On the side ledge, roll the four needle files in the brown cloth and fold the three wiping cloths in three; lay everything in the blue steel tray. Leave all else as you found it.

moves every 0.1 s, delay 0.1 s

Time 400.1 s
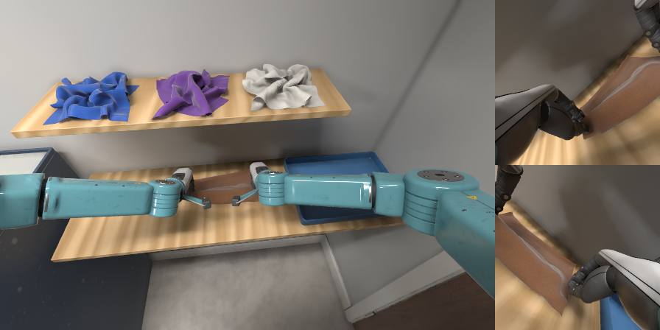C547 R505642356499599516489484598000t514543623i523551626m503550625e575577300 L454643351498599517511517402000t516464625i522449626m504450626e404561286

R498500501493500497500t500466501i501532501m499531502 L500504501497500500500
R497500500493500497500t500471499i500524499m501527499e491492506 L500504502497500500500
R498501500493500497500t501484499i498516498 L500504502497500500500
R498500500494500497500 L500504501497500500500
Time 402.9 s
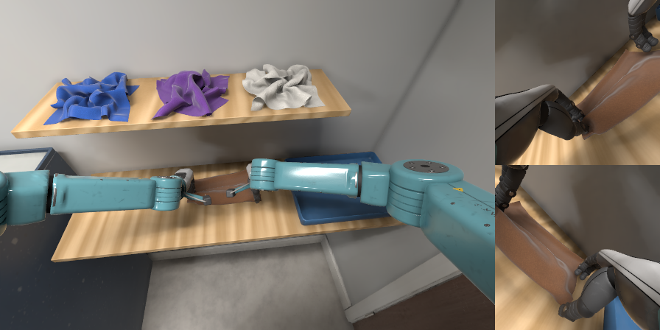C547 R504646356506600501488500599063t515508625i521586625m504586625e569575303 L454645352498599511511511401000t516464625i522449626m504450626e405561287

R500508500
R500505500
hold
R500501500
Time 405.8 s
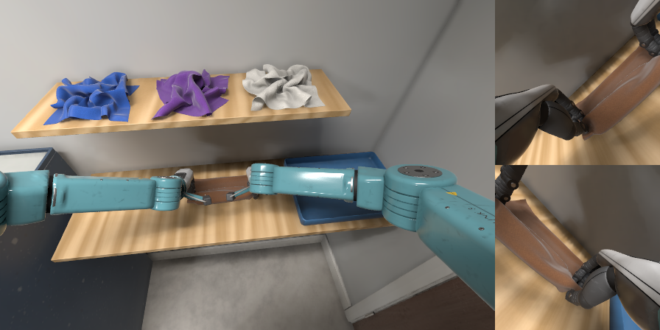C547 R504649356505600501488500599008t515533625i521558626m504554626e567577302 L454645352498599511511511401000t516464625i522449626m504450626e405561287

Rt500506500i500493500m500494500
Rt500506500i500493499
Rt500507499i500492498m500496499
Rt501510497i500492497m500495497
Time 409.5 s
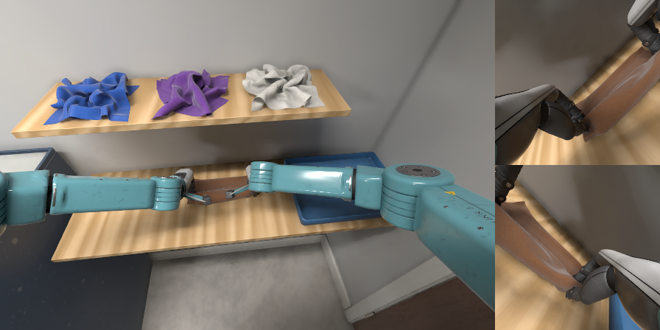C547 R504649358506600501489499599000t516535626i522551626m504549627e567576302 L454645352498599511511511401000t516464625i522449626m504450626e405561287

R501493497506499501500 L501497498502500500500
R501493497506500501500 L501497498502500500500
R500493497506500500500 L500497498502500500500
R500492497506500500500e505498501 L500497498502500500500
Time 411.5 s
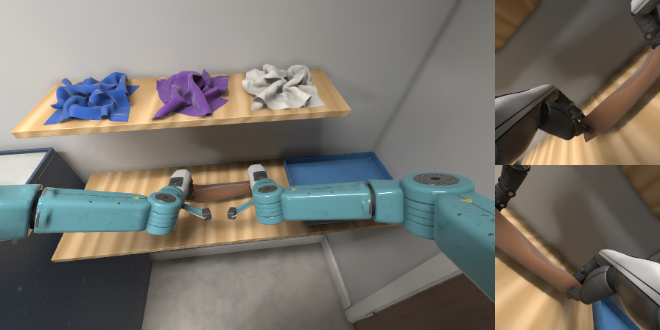C547 R504638354502594534489466593000t516535626i522551626m504549627e575578299 L454638348496594534511534406000t516464625i522449626m504450626e401563284

R501497490511500501500 L501497490511500501500
R501499489511500501500 L501499489511500502500
R501501489511500501500e501508495 L501500489511500502500e502511496
R501502489511500501500e499508495 L502502489512500501500e504512497
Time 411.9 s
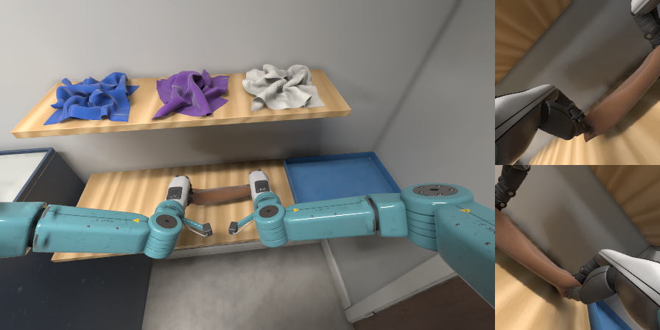C547 R505637350500587549490451587000t516536626i522551626m504549627e576582297 L454637344494587548510548413000t516464625i522449626m504450626e400568281

R501504489511500501500e498510493 L502505489512500501500
R502506488511500501500e497512491 L501507488511500501500
R502508488511500501500e496512491 L501507489511500501500
R501509489511500501500 L501509489511500502500
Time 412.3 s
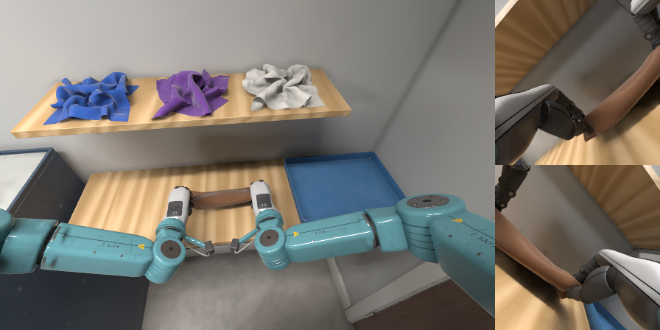C547 R505639345499578562491438578000t516536626i522551626m504549627e576586294 L455638340493578562509562422000t516464625i522449626m504450626e402573279

R501511490511500501500 L501511489511500502500
R501513490511500501500 L501513489511500501500
R501514490511500501500 L501514490511500501500
R500512492509500501500 L502512493509500501500e508520488
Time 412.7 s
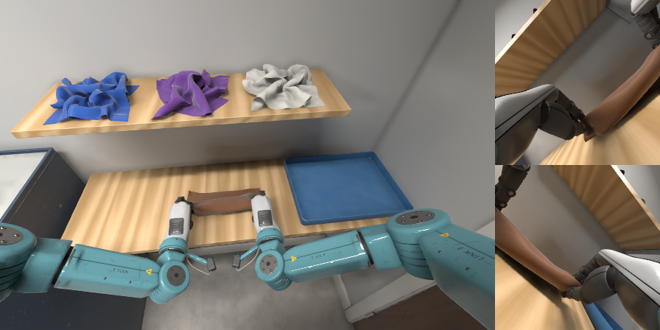C547 R506642342498569573492428568000t516536626i522551626m504549627e573592289 L455642336492569572508573432000t516464625i522449626m504450626e406581276

R501509494506500501500 L501509495506500501500e505516488
R500505497 L500505497
L500502499
R500500500500500500500
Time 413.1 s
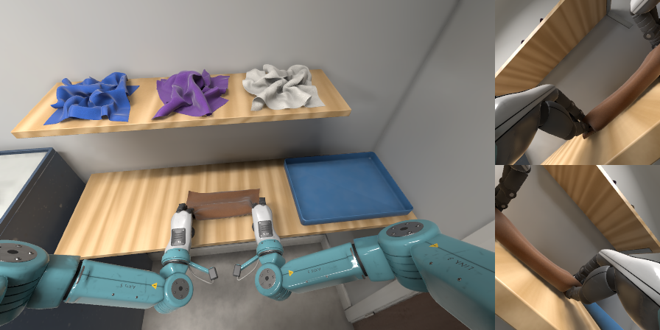C547 R506646340497562579493421561000t516536626i522551626m504549627e570595286 L456645334491561579507579439000t516464625i522449626m504450626e408587273

hold
hold
hold
hold
R500495502498500500500 L500494502499500500500
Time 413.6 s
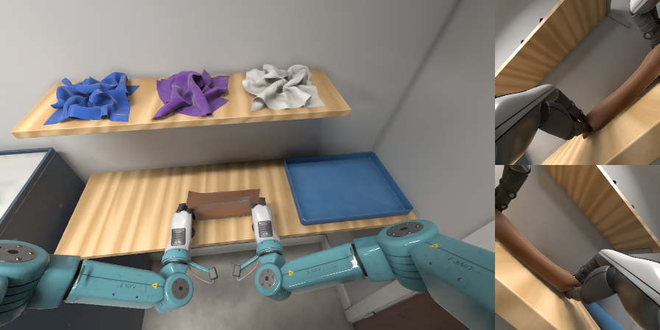C547 R506646340497562579493421561000t516536626i522551626m504549627e570595286 L456645334491561578507579439000t516464625i522449626m504450626e408587272

R500488504497500500500 L499488503497500499500
R500482506495500499500 L499482505494500499500
R499479506493500499500 L499479506493500499500
R499477507492500499500e511484513 L499477507492500499500
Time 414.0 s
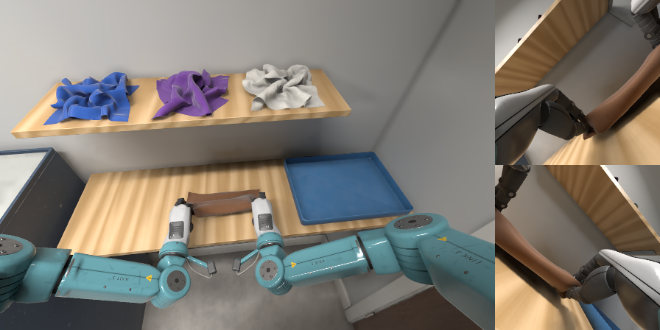C547 R506641341497566575492425566000t516536626i522551626m504549627e572593288 L455640336491566575507575434000t516464625i522449626m504450626e405584274

R499478506491500499500e509484513 L499478506491500499500
R500479506490500499500e509484512 L499479506490500499500
R499480505488500499500 L500480506489500499500
R500481505488500499500 L500481505488500499500e490477507
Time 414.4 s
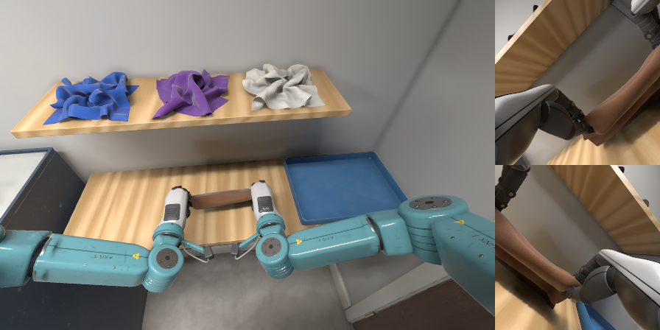C547 R506632343498576565491435576000t516536626i522551626m504549627e577586293 L455631338493576565509565425000t516464625i522449626m504450626e399576276

R499481505488500499500 L499481505487500499500e491476507
R500482505487500498500 L499482504487500498500e491477505
R499483504488500498500 L499483504488500498500
R499486503490500499500 L500487503490500499500
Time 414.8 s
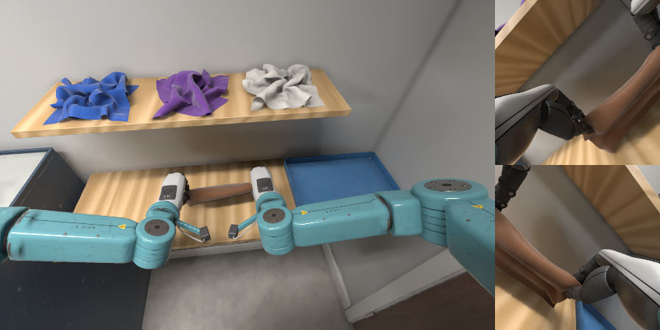C547 R505625345500585552490448585000t516536626i522551626m504549627e580580297 L455625339494585552510552415000t516464625i522449626m504450626e395566278

R500491502493500500500 L500491502493500500500
R501496501 L500495501
R500498500499500500500
hold
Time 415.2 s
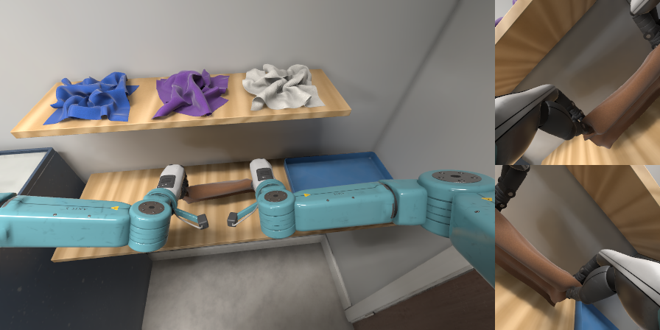C547 R505621345500590543490458590000t516536626i522551626m504549627e580576299 L455621340495590542510543410000t516464625i522449626m504450626e394562279

hold
hold
Re500504497
Re501517488
Re501529479
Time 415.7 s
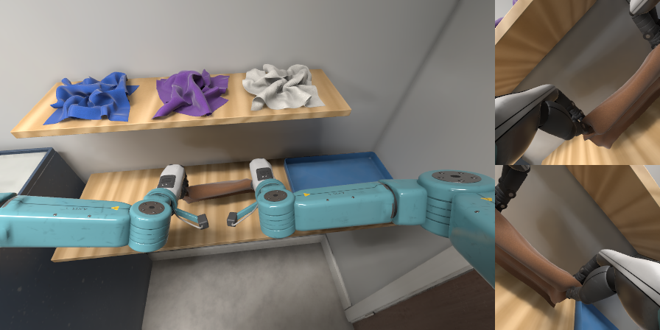C547 R505621345500591542490458590000t516536626i522551626m504549627e580577299 L455621340495590543510543410000t516464625i522449626m504450626e394562279

R500501500e499534474
Re496533472
R500500500e494532471
Re490531470
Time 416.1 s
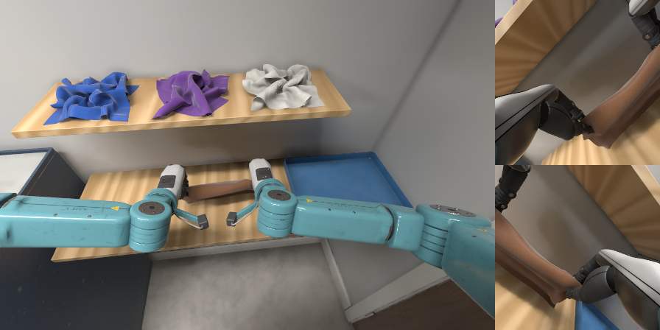C547 R505622345500591542490458590000t516536626i522551626m504549627e580590289 L455621340495590543510543410000t516464625i522449626m504450626e394562279

Re487530468
Re483527467
Re480525466
Re476523465
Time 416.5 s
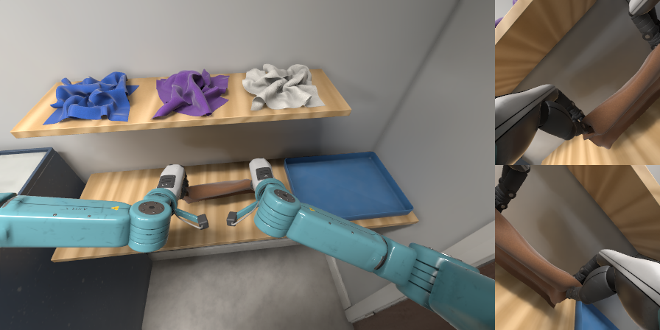C547 R505621345500591542490458590000t516536626i522551626m504549627e575602276 L455621340495590543510543410000t516464625i522449626m504450626e394562279

Re473521464
Re474515469
R500500500
hold
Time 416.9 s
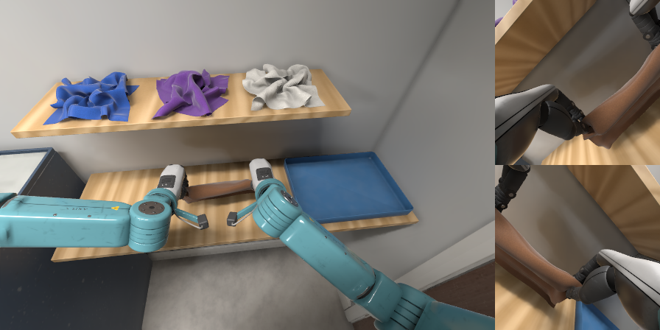C547 R505621345500591542490458590000t516535626i522551626m504549627e565610262 L455621340495590543510543410000t516464625i522449626m504450626e394562279

hold
hold
hold
hold
Le497510494
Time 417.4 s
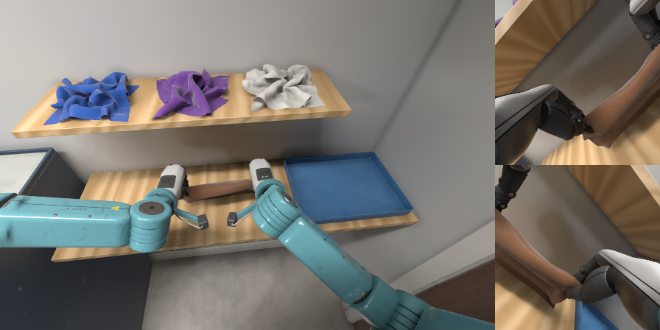C547 R505622345501591542490458590000t516535626i522551626m504549627e564611261 L455621340495590543510543410000t516464625i522449626m504450626e394562279

Le495522486
Le495528482
L500500500500500499500e497528481
L500500500e499528480
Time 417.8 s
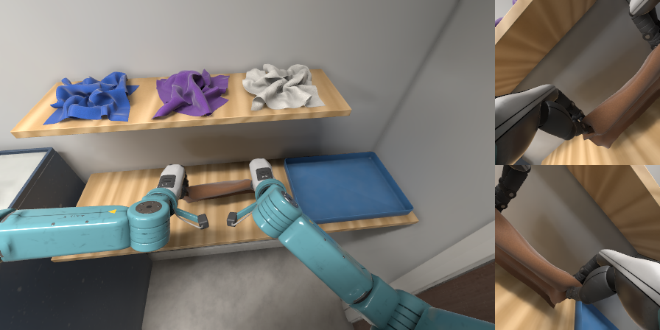C547 R505621345501591543490458590000t516535626i522551626m504549627e564611261 L455621340495590542510543410000t516464625i522449626m504450626e392569275

Le502528480
Le504528480
Le506527480
Lt503470487e508527480
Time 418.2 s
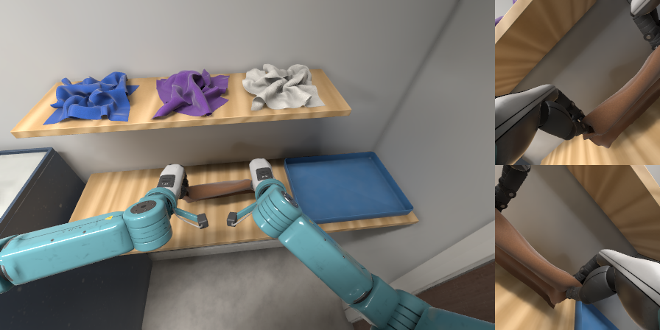C547 R505621345500591543490458590000t516535626i522551626m504549627e564611261 L455621340495591542510542410000t516464625i522449626m504450626e393580267

Le508521484
hold
hold
hold
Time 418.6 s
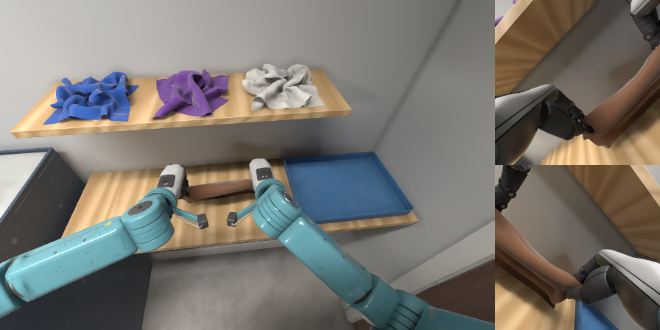C547 R505621345501591543490458590000t516535626i522551626m504549627e564611261 L455621340495590542510543410000t516464625i522449626m504450626e396589260

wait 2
B501499496
B504497484
B508494468
B512490452
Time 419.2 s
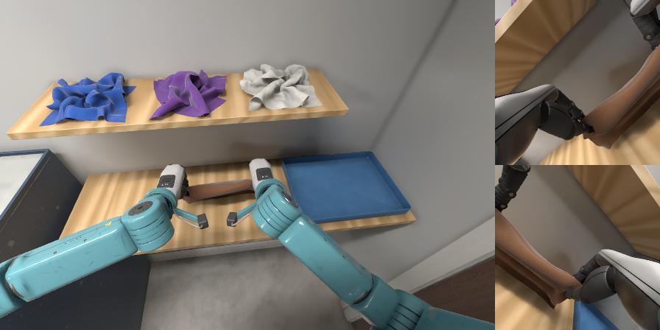C547 R505621345501590543490458590000t516535626i522551626m504549627e564611261 L455621340496590543510543410000t516464625i522449626m504450626e396589261

B515487441
B517486434
B517486433
B516487436
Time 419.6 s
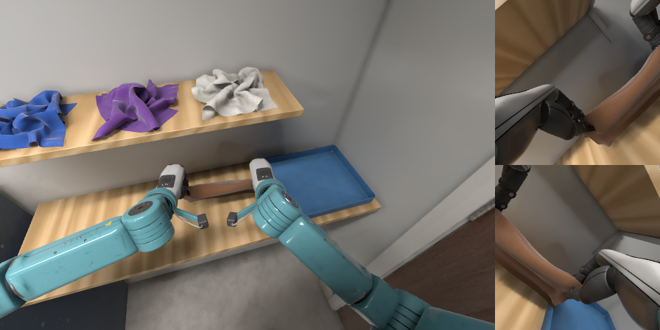C547 R505621345500591542490458590000t515535626i522551626m504549627e564611261 L455621340495590542510543410000t516464625i522449626m504450626e395589260

B514489444
B511492456
B507495472
B503498489
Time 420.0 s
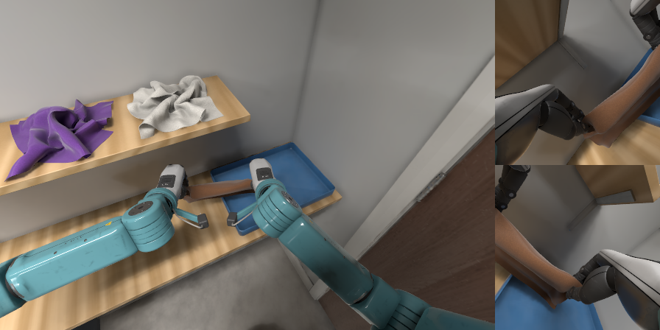C547 R505621345500591542490458590000t515536626i522551626m504549627e563611260 L455621340495590542510543410000t516464625i522449626m504451626e395589260

hold
hold
B500500499
hold
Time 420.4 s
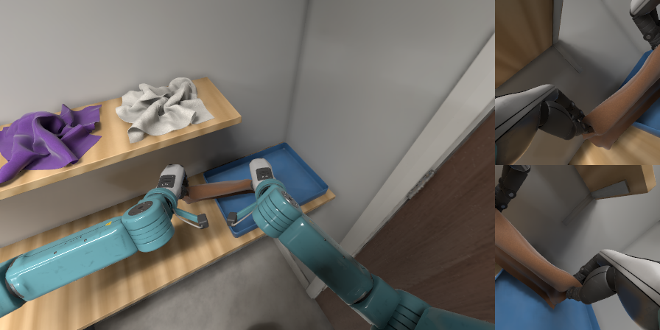C547 R505621345500590543490458590000t515536626i522551626m504549627e564611261 L455621340495590542510543410000t516464625i522449626m504451626e396589261

hold
hold
hold
hold
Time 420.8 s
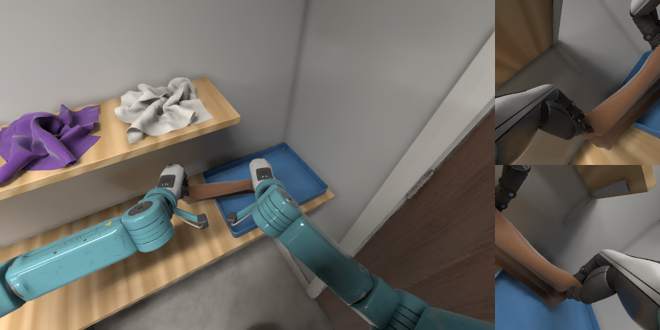C547 R505621345501591543490458590000t515536626i522551626m504549627e564611261 L455621340495590542510543410000t516464625i522449626m504451626e396589260

hold
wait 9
R506500510500498500500e511495511 L508500504499498500500
R513500521499496500500e519491518 L517500510499496500500
R521500531498494500500 L525500515499494500500
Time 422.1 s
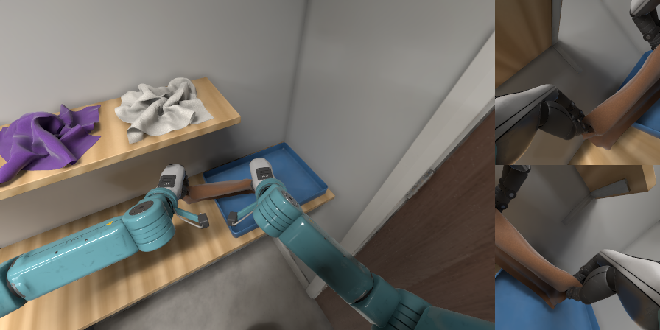C547 R506621347500590543489458590000t515536626i522551626m504549627e566610262 L456621340495591542511542410000t516464625i522449626m504451626e397589262

R524500536498493500500 L529500517498493500500
R523500537498492499500 L529499517498492499500
R522500535499491500500 L528499516499492499500
R521500531499492500500 L525501515499492500500
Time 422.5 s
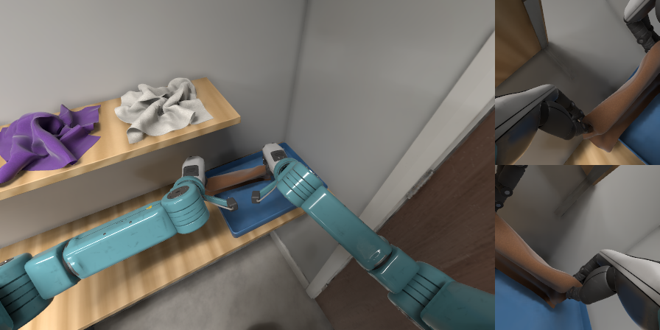C547 R515622361497592540480460590000t515535626i522551626m504549627e574604272 L467621347492592539521540411000t516464625i522449626m504451626e412592270

R518500528498492500500 L522500514498492500500e535497516
R515500525498492500500 L519500512498492499500e531495514
R513500522498492500500 L516501510498492499500
R511501518498492499500 L513501508499492499500
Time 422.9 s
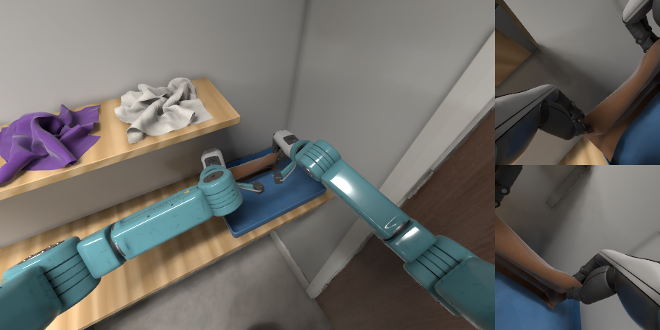C547 R522622372493593537470462588000t515535626i522551626m504549627e581597280 L476621352488593536530538412000t516464625i522449626m504451626e427592276

R509501514499492499500 L510501507499492500500
R505502510499492500500 L507502505498493500500
R503504507499493500500 L504504504498493500500
R500513504499496500500 L501513502
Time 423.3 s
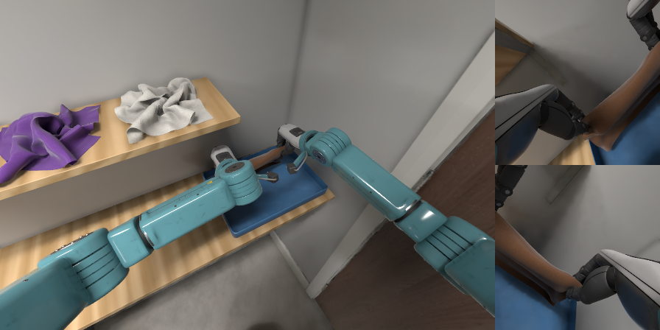C547 R526622379490593534458465584000t515535626i522551626m504549627e585591285 L481622356484594531541535416000t516464625i522449626m504451626e437590279

R500522502 L499522501
R499524500 L499524501
R499518500 L500518501
R500510500 L500510500
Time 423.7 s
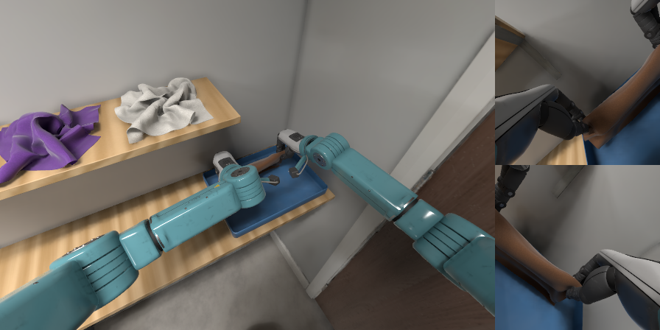C547 R526630380488594533456466583000t515535626i522551626m504549627e584591285 L481630356483594530545534417000t516464625i522449626m504451626e441591277

hold
hold
hold
hold
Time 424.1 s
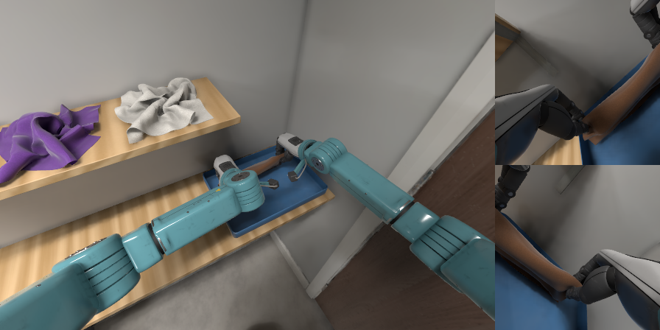C547 R526632380488594533456466583000t515535626i522551626m504549627e583592285 L481632356483594530544534417000t516464625i522449626m504451626e441592277

hold
R500496497 L500496497
R500492494 L500491495
R501489491 L501488492
R502488489 L502488489
R503490488 L503492487e495501499
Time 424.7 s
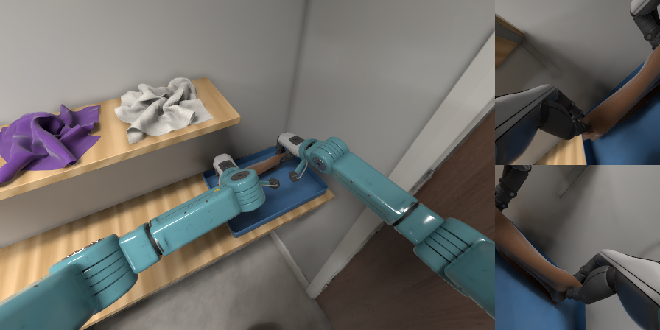C547 R526630379488594533456466583000t515535626i522551626m504549627e585592284 L481630355484594530544534417000t516464625i522449626m504451626e440592277

R504495486 L503496485e496502498
R505499483 L505498483e498504496
R505501483 L506500483
R504505488 L504505489
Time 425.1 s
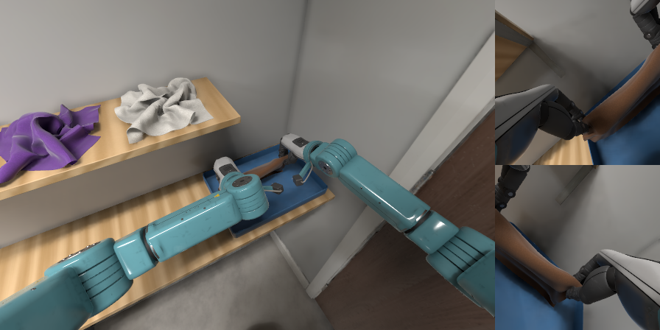C547 R528627372489594533456466583000t515535626i522551626m504549627e589593279 L483627348483594530544534417000t516464625i522449626m504451626e438593275

R501509496 L501509496
R499510503 L499510502
R496509507 L497509507
R494506512 L494507512
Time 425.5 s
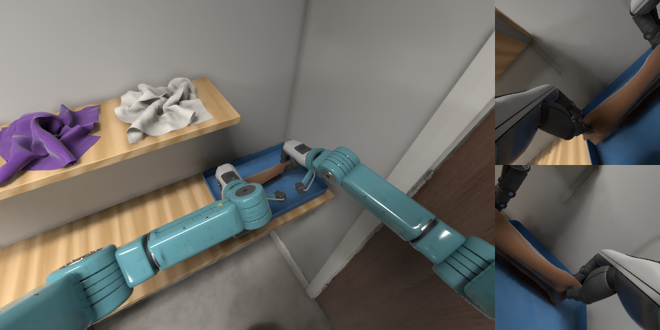C547 R528630369489594533456466583000t515535626i522551626m504549627e590594277 L483630346483594530544534417000t516464625i522449626m504451626e439595274

R493505516 L493505516
R493505517 L493504517
R493506515 L494506515
R494506514 L494507514
